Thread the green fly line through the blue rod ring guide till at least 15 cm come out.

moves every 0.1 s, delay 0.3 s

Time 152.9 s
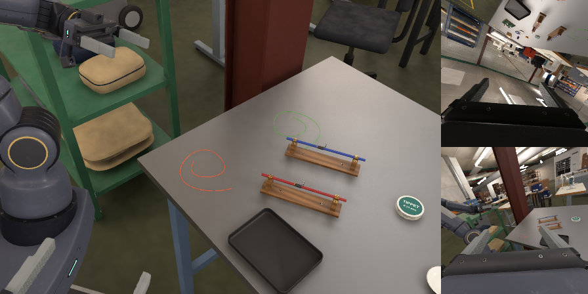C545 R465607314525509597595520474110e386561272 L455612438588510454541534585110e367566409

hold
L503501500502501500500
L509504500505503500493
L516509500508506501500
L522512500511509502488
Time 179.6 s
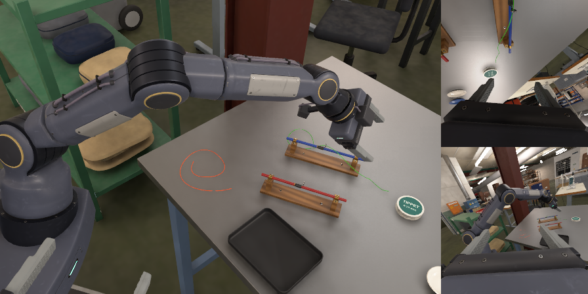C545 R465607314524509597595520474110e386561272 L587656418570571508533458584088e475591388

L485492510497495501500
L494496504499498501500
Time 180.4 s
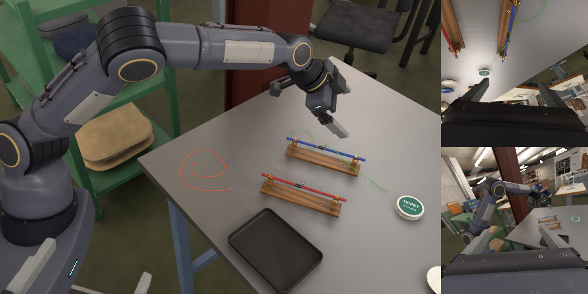C545 R466607314524509597595520474110e386561272 L573648429565575510518471594109e467581390

hold
hold
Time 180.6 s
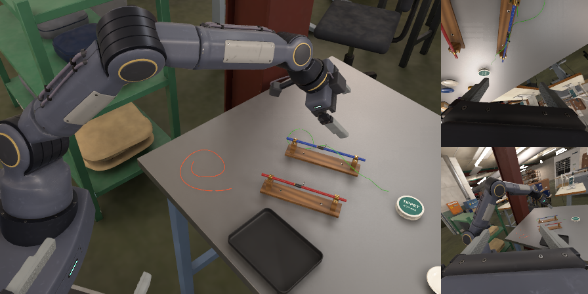C545 R465607314524509597595520474110e386561272 L573648429565575510518471594109e467581390

hold
hold
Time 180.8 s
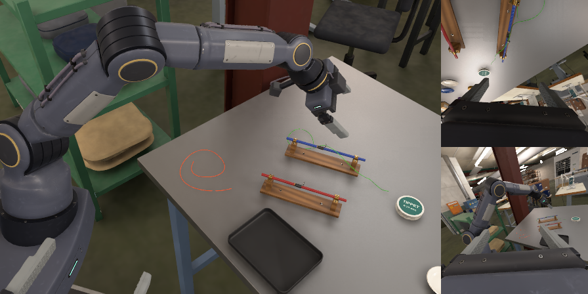C545 R465607314524509597595520474110e386561272 L573648429565575510518471594109e467581390

hold
hold
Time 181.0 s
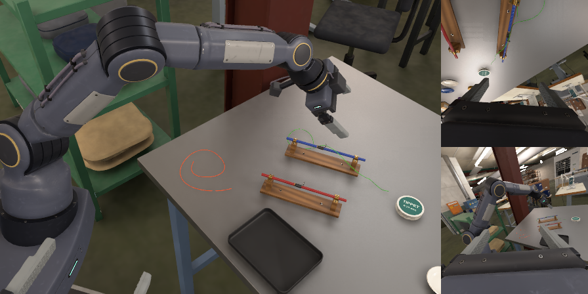C545 R465607314524509597595520474110e386561272 L573648429565575510518471594109e467581390

done
